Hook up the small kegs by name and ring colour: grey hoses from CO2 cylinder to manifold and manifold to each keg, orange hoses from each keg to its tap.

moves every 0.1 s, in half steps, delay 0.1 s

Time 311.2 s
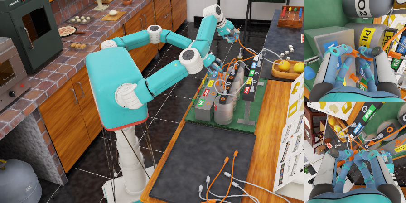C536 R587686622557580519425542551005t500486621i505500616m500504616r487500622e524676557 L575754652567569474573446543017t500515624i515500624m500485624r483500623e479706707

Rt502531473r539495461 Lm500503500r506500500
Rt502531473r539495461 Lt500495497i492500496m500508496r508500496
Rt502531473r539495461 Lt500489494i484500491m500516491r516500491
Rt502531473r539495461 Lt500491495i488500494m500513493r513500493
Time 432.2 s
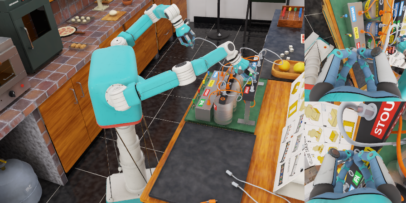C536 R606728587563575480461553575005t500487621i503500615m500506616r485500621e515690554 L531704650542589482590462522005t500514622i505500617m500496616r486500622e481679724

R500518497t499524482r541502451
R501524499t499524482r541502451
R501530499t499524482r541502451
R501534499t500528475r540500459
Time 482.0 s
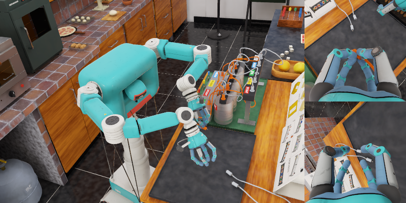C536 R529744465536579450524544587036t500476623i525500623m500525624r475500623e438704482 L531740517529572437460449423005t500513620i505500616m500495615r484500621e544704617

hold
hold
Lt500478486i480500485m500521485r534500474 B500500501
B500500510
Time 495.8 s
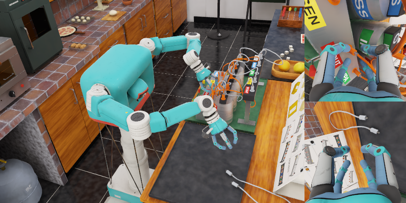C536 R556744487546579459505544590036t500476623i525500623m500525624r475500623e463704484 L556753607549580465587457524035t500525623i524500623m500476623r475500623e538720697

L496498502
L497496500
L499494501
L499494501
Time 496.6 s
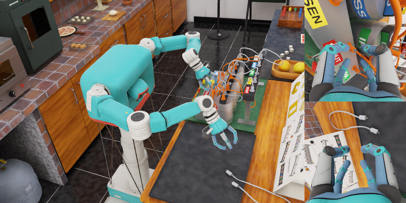C536 R556744487546579459505544590036t500476623i525500623m500525624r475500623e463704484 L553748609549580465587457524036t500525623i525500623m500475623r475500623e538717698

L458408529e497442516
Re501504499 L455402530e494434516
L456406528499500501500e491438513
L463422523
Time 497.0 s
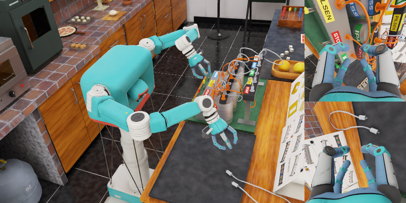C536 R556744487546579459505544590036t500476623i525500623m500525624r475500623e463704484 L545730614549580465587457524036t500525623i525500623m500475623r475500623e537707701

L473444519500500500500
L485470511
hold
hold
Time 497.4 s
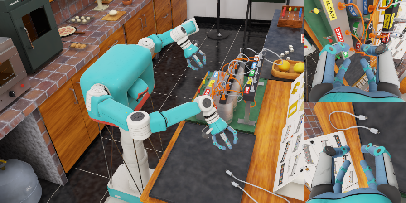C536 R556744487546579459505544590036t500476623i525500623m500525624r475500623e463704484 L540720618549580465587457524036t500525623i525500623m500475623r475500623e536699703

hold
R497498500495488506500
R497502500488476513500
R497506497483468522500
R497506497480462525500
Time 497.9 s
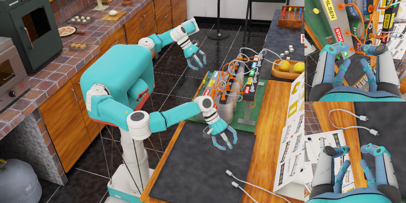C536 R555744487545580460492549587036t500476623i525500623m500525624r475500623e464703485 L540720617549580465587457524036t500525623i525500623m500475623r475500623e536699703

R496506499480458525500
R496508499479456527500
R497506497479454527500
R497506497482454527500
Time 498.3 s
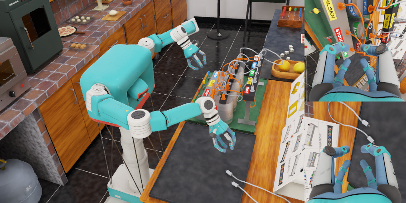C536 R555747486541582461455556570036t500476623i525500623m500525624r475500623e464702486 L540720617549580465587457524036t500525623i525500623m500475623r475500623e536699703

R497506497482454527500
R496508499482454527500
R496508496483454525500
R497506497483452525500
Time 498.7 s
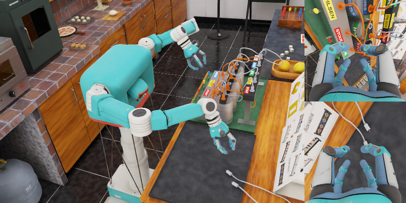C536 R554749486537585463424551541036t500476623i525500623m500525624r475500623e465701486 L541720617549580465587457524036t500525623i525500623m500475623r475500623e536699703

R497506497482452524500
R496508499483452525500
R496506499484452524500
R497506497484452524500
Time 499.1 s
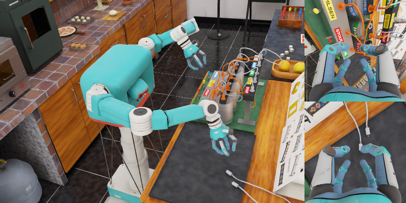C536 R554751485533588465407537504036t500476623i525500623m500525624r475500623e466701487 L541720617549580465587457524036t500525623i525500623m500475623r475500623e536699703

R497508497484452524500
R496508499486452525500
R497506497487452523500
R497506497487450523500
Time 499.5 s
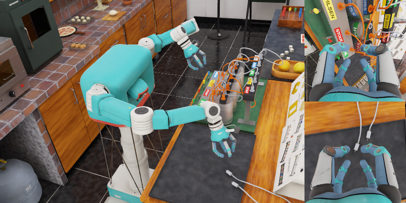C536 R553753484530589467407520471036t500476623i525500623m500525624r475500623e467701488 L541720617549580465587457524036t500525623i525500623m500475623r475500623e536699703

R496508499487450523500
R496508499489450522500
R497506497489450522500
R497508497489450522500
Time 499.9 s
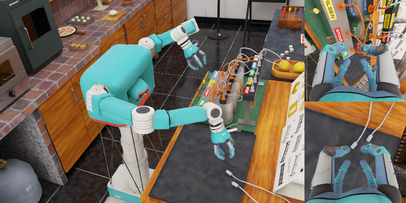C536 R553756484526592469425499433036t500476623i525500623m500525624r475500623e468701490 L541720618549580465587457524036t500525623i525500623m500475623r475500623e536699703

R497506497489448522500
R496508499491448522500
R497510497493452520500
R497514495491456519500
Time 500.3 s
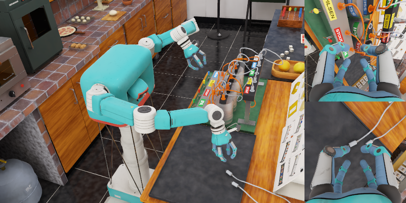C536 R553758483522593471453484413036t500476623i525500623m500525624r475500623e469702491 L541720618549580465587457524036t500525623i525500623m500475623r475500623e536699703

R501526490494466513500
R505536488496480507500
R504526493497490503500
hold
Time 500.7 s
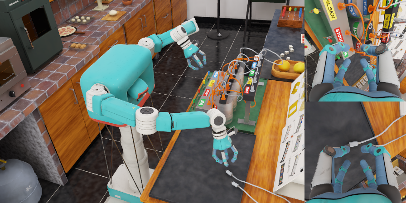C536 R553765481519594472480476405036t500476623i525500623m500525624r475500623e471706493 L541720617549580465587457524036t500525623i525500623m500475623r475500623e536699703

R499496501500500500500
hold
R499496501
R500500500
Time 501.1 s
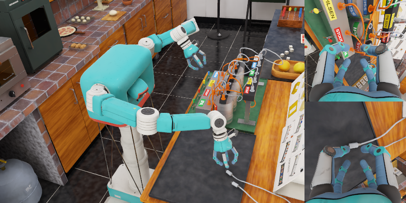C536 R553765481519594472480476405036t500476623i525500623m500525624r475500623e471706493 L540720617549580465587457524036t500525623i525500623m500475623r475500623e536699703

R502520491
R506542487
R508544485
R505534488
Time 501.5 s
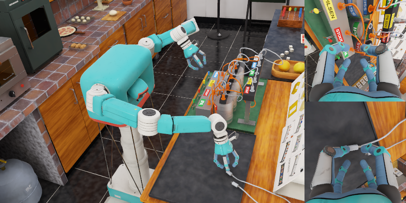C536 R555772479519594472480476405036t500476623i525500623m500525624r475500623e473711496 L541720617549580465587457524036t500525623i525500623m500475623r475500623e536699703

R502524491
R501518496
R500508497
Rt500499500
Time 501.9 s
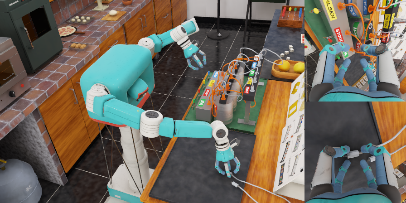C536 R556777477519594472480476405035t500476623i525500623m500525624r475500623e474714498 L540720618549580465587457524036t500525623i525500623m500475623r475500623e536699703

hold
hold
R500502497t500508501i491500500m500491500r508500501
R500504497t500511501i487500500m500487500r511500501
Rt500511500r512500500
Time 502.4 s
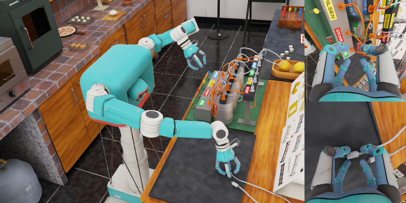C536 R556777477520594472480476405029t500479623i522500624m500522624r478500624e474714498 L540720618549580465587457524036t500525623i525500623m500475623r475500623e536699703

Rt500515492i478500488m500477488r522500488
Rt500526481i465500470m500465470r537500470
Rt500529477i465500466m500464465r540500463
Rt500523483i470500475m500470475r533500474
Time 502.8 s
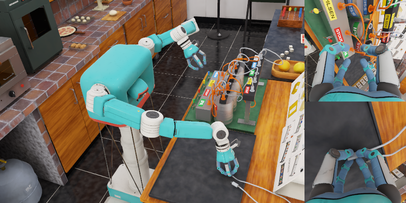C536 R556778477519594472480476405012t500486622i511500622m500511622r485500622e475715498 L541721617549580465587457524036t500525623i525500623m500475623r475500623e536699703

Rt500527479i466500467m500465467r537500467
Rt500528477i464500464m500464464r539500464
Rt500529476i463500461m500463461r540500461
Rt500530475i463500460m500462459r541500460
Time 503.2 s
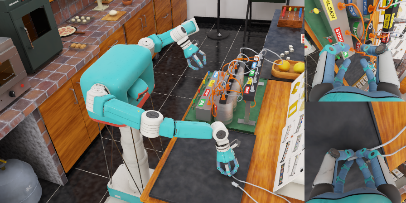C536 R556778477520594472480476405011t500486621i511500622m500511622r485500622e474715498 L540720618549580465587457524036t500525623i525500623m500475623r475500623e536699703

Rt500530474i462500458m500462457r541500458
Rt500529475i468500464m500468463r542500456
hold
R497502503501502501500
R492500509501512501500
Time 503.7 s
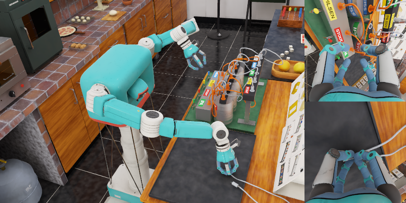C536 R556777477520594472480476405003t500488620i505500618m500505618r485500622e475714498 L540720618549580465587457524036t500525623i525500623m500475623r475500623e536699703

R485496516500524500500
R481492521500532500500
R479490521500536500500
R477492523500542500500t500526480i472500472m500471471r538500464
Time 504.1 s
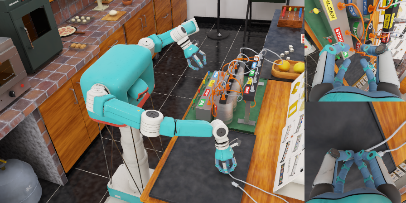C536 R553777480514594469462476410003t500488620i505500618m500505618r485500622e475713498 L541721617549580465587457524036t500525623i525500623m500475623r475500623e536699703

R476496524500546500500t500521485i477500479m500476478r534500472
R475496528500548500500
R473496530500552500500
R472496529499556501500
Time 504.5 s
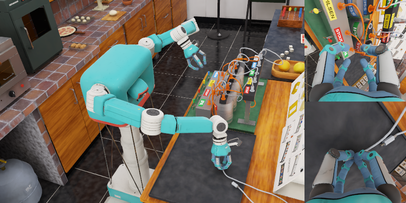C536 R548777485502594466434476429004t500488620i505500618m500505618r485500622e476712500 L541720617549580465587457524036t500525623i525500623m500475623r475500623e536699703

R471496530499558501500
R469496532500558500500
R469496532500558500500
R469496532500558500500
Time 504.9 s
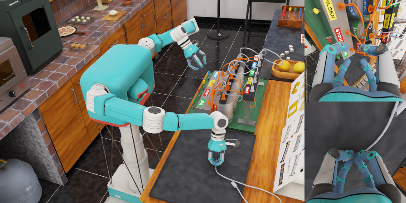C536 R542776491489594468412476459004t500488620i505500618m500505618r485500622e477712502 L541720618549580465587457524036t500525623i525500623m500475623r475500623e536699703

R471498530500558500500
R471498530500556500500
R472496529500554500500
R473496527500550500500
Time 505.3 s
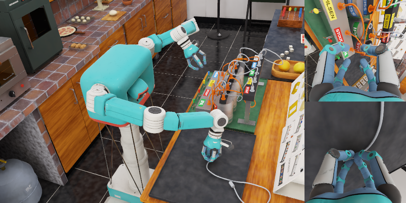C536 R535776499476594476403476505004t500488620i505500618m500505618r485500622e477713502 L541720617549580465587457524036t500525623i525500623m500475623r475500623e536699703

R476498524500548500500
R477500523500544500500
R479502521500540500500
R481504518500534500500
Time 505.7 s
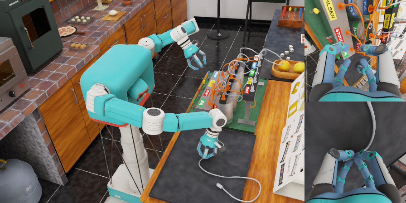C536 R530777504470594485409476534004t500488620i505500618m500505618r485500622e476714501 L541720617549580465587457524036t500525623i525500623m500475623r475500623e536699703

R484506515500528500500
R491502510500516500500
Rt500524482i473500475m500473473r537500467
Rt500527478i471500469m500470467r540500461
